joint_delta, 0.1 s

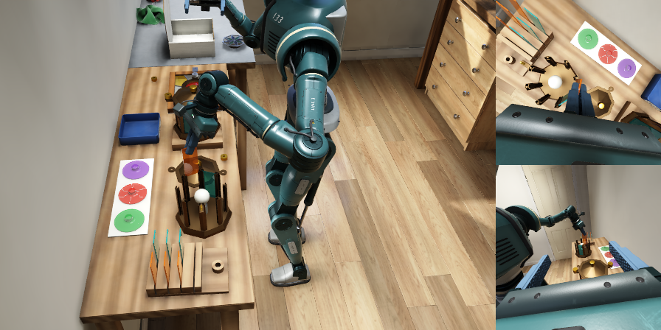R joints 19 32 13 124 -60 84 -39, 347 -160 388, 3 100 -7, 100 -3 8, 110. L joints 18 76 -11 131 -118 95 65, 394 375 225, 38 17 -91, 42 -91 0, 2. Torso joints 494. Base. Camera 286 1304 1033, -4 -73 -69, -100 6 0

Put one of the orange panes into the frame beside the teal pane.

L448505495500465456510502 B500500500
